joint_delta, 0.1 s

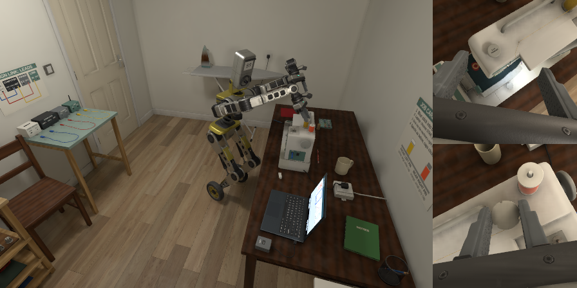R joints 117 7 -91 55 -90 79 37, 617 -11 355, 56 13 -82, 23 -97 0, 32. L joints 115 48 -62 103 -88 101 41, 451 191 427, 62 -19 -77, -29 -96 0, 84. Torso joints 287. Base. Camera 1174 -1342 1090, -59 57 -57, 71 71 -3

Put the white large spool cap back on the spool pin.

R500500500500500500500515 L499500500501500500500500 B500500500
